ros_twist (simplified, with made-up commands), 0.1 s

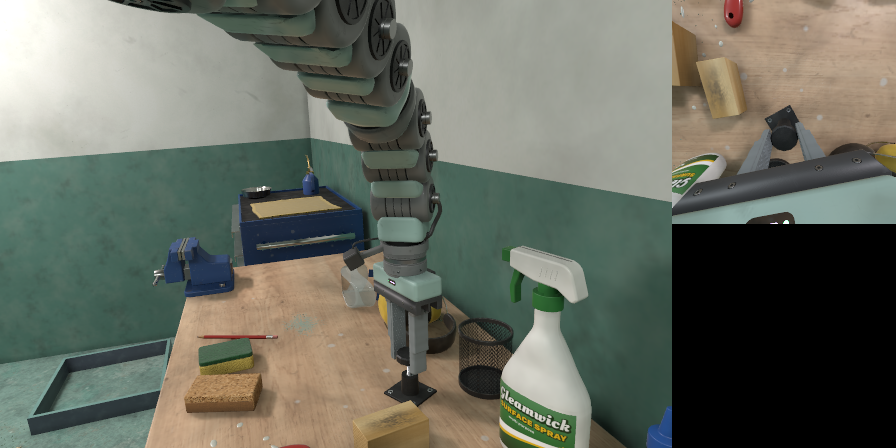R 496 416 65, 0 0 -100, -41 91 0, 41. Base. Camera 379 -201 434, 3 97 -23, 100 -5 -7

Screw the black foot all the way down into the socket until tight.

twist: {linear: {x: 0.004, y: -0.005, z: 0.000}, angular: {x: 0.00, y: 0.00, z: -2.14}}
gripper: {position: 0.031}
cmd_vel: {linear: {x: 0.000, y: 0.000}, angular: {z: 0.00}}
